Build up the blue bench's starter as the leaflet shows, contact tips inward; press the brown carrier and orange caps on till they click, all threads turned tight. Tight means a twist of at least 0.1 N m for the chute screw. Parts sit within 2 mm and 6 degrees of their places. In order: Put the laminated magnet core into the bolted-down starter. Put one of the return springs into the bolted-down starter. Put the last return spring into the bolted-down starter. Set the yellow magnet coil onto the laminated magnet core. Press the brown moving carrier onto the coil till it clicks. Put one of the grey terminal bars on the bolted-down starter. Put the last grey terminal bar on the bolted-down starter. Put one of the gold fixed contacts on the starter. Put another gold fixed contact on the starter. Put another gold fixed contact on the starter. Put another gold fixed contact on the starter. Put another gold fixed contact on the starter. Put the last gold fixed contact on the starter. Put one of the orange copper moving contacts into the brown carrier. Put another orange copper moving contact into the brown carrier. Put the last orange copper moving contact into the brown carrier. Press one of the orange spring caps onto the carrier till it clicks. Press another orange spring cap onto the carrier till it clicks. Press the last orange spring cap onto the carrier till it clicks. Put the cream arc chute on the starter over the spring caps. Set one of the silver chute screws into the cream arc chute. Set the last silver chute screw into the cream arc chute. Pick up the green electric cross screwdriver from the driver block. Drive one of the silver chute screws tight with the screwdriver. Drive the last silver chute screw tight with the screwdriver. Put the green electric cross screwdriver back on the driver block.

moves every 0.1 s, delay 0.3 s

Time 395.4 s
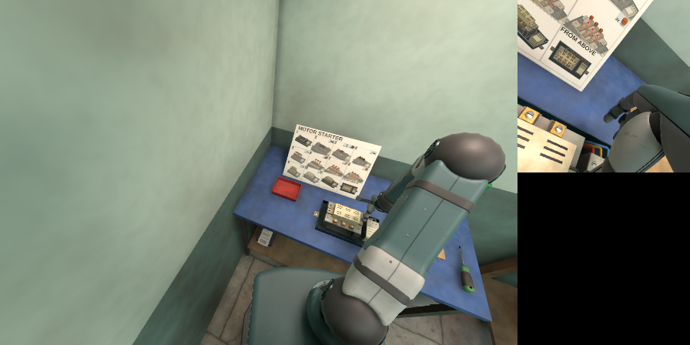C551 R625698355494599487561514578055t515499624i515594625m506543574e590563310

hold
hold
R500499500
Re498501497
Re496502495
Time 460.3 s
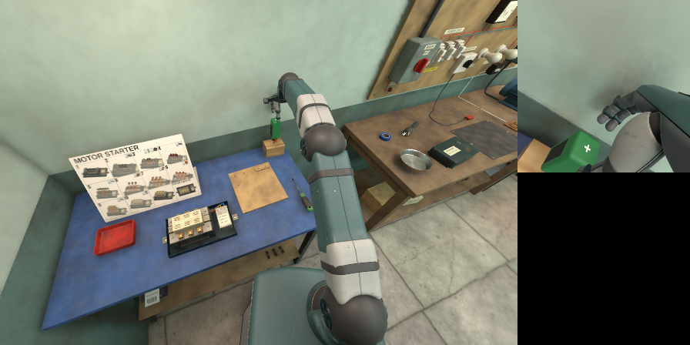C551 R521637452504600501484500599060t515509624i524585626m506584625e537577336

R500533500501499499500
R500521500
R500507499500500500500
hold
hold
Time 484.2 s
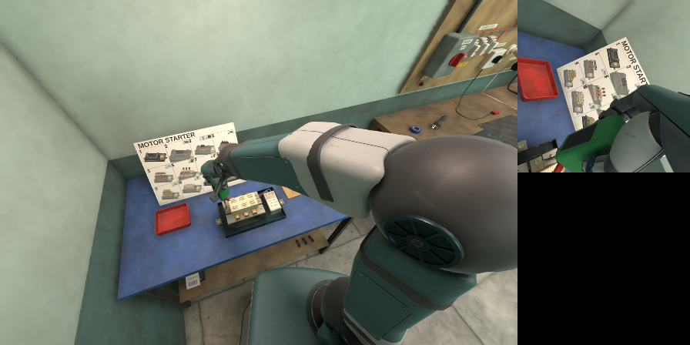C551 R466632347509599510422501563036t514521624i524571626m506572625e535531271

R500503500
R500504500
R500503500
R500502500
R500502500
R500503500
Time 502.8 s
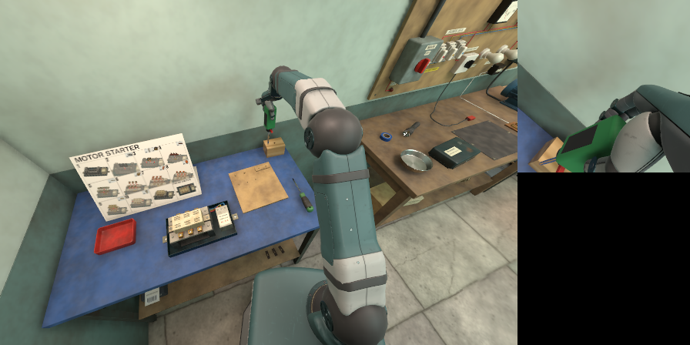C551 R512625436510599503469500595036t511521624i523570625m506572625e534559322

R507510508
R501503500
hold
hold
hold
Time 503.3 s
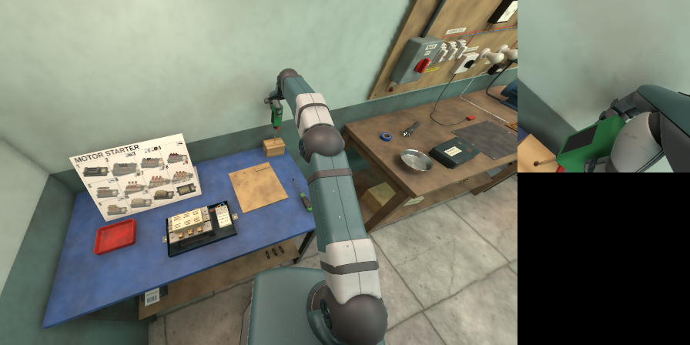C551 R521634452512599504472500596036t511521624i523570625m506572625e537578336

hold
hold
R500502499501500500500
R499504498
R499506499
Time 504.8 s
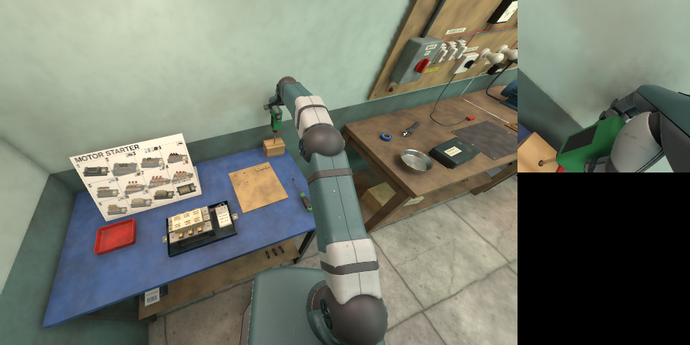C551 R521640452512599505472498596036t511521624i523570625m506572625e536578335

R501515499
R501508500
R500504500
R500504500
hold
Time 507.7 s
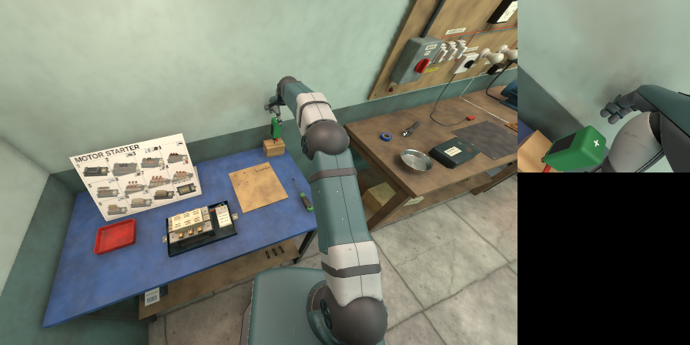C551 R521638450512599505472498596089t515495624i524598626m507599625e537571332

R504493473
R501498491
hold
hold
hold
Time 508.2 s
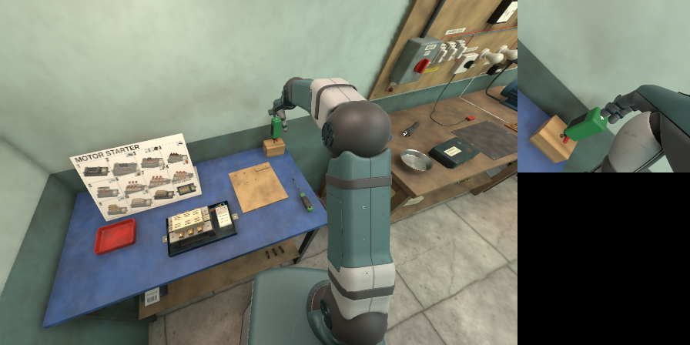C551 R524628428512599506472498596090t515494624i524599626m507600626e539550315

hold
hold
hold
hold
hold
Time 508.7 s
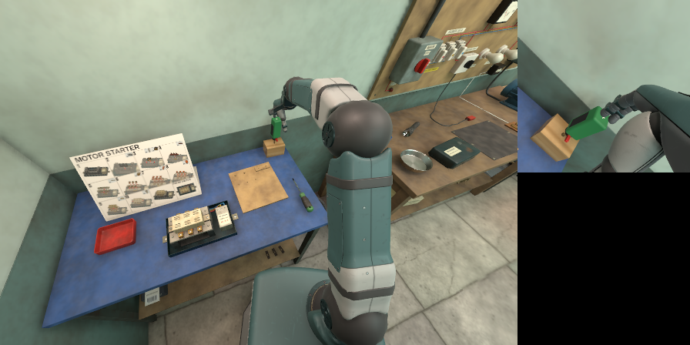C551 R524628427512599505472499596090t515494624i524599626m507600626e539550314

hold
hold
hold
hold
hold
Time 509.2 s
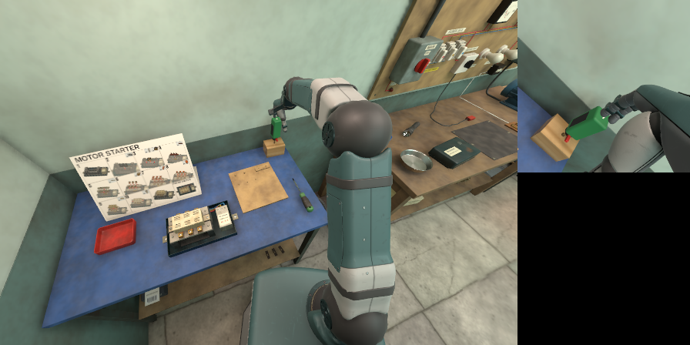C551 R524628427512599505472499596090t515494624i524599626m507600626e539550314

hold
hold
hold
hold
hold
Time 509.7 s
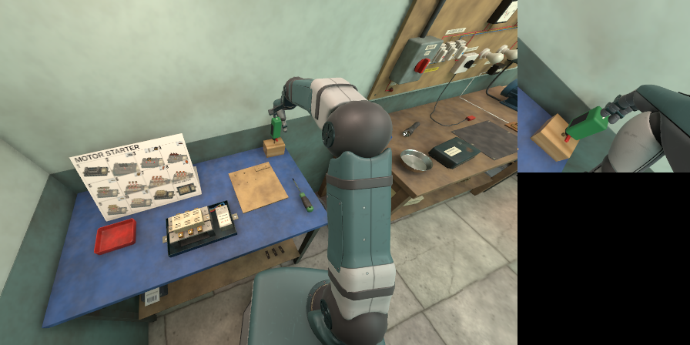C551 R524628427512599505472499596090t515494624i524599626m507600626e539550314

done
